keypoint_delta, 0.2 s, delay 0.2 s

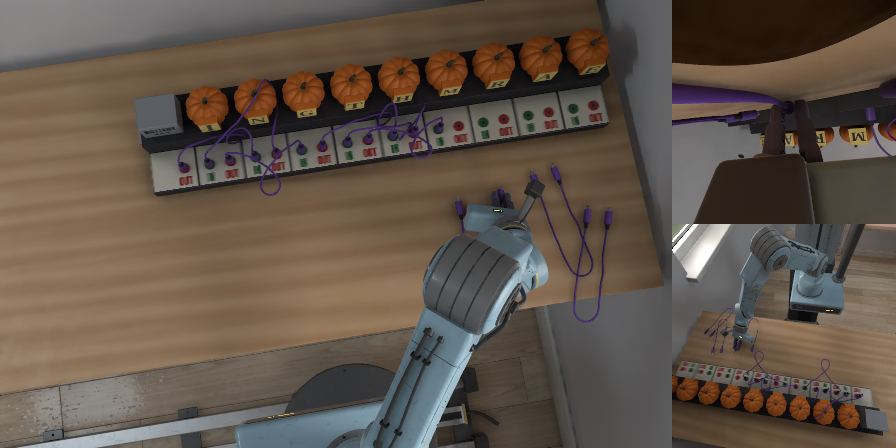R 322 1186 233, 9 67 74, -99 -1 13, 11. Base. Camera 1200, 0 99 15, 100 0 0

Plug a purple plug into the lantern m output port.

R500498500489500502511500499 B500500500
